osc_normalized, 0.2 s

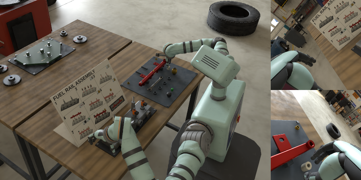R 476 -513 54, -1 0 -100, 24 -97 0, 29, tips 13 18 104, 20 60 105, 6 61 105. L 359 423 273, 0 0 -100, -100 0 0, 81, tips 13 10 103, 18 -89 104, 3 -89 105. Base. Camera -67 970 1170, 35 -67 -66, -87 -49 3

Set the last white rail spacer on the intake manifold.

[0.002, -0.078, -0.070, -0.006, -0.012, -0.060, 0.26, 0.000, 0.000, 0.000, 0.000, 0.000, 0.000, 0.000, 0.000, 0.000, 0.000, 0.000, 0.000, 0.000, 0.000, 0.000, -1.00, 0.000, 0.000, 0.000, 0.000, 0.000, 0.000, 0.000, 0.000, 0.000, 0.000, 0.000, 0.000]
